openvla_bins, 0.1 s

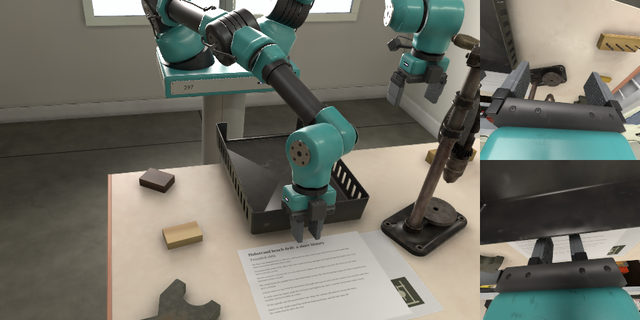R 137 148 870, -1 91 42, 96 -11 27, 29. L 414 -150 1003, -6 81 58, 96 -10 25, 94. Camera 660, 6 -81 -58

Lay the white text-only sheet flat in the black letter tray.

128 132 130 128 128 128 79 128 128 128 128 128 128 255
